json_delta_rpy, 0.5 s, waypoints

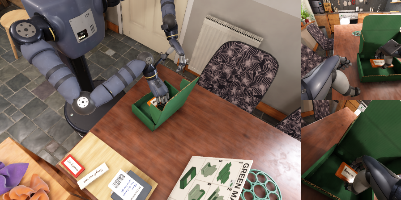R 548 32 833, -1 0 -100, 98 -17 -1, 45, tips 15 19 124, 21 80 125, 4 79 125, -13 79 122, -27 76 109. L 494 204 888, 2 -57 -82, -100 -7 2, 75, tips 15 -2 124, 21 -92 126, 4 -92 125, -13 -92 122, -27 -93 108. Base. Camera 775 -443 1612, -28 47 -84, 81 59 6

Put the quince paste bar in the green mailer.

{"right": {"position": {"x": 7.2, "y": 0.3, "z": -64.0}, "rotation": {"roll": 0.4, "pitch": -0.4, "yaw": -0.4}, "grip": 0.32, "thumb": {"thumb_x": 0.0, "thumb_y": 15.0, "thumb_z": -3.0}, "index": {"index_x": -0.7, "index_y": -8.9, "index_z": -0.9}, "middle": {"middle_x": 0.2, "middle_y": -4.8, "middle_z": -0.5}, "ring": {"ring_x": 0.2, "ring_y": -1.7, "ring_z": -0.6}, "little": {"little_x": 0.0, "little_y": 0.5, "little_z": 0.4}}, "left": {"position": {"x": -0.1, "y": -0.3, "z": -0.9}, "index": {"index_x": 0.0, "index_y": -0.8, "index_z": 0.0}, "middle": {"middle_x": 0.0, "middle_y": 0.1, "middle_z": 0.0}, "ring": {"ring_x": 0.0, "ring_y": -0.1, "ring_z": 0.0}, "little": {"little_x": 0.0, "little_y": -0.1, "little_z": 0.3}}, "base": {"forward": 0.2, "left": 0.0, "turn_left": 0.0}}
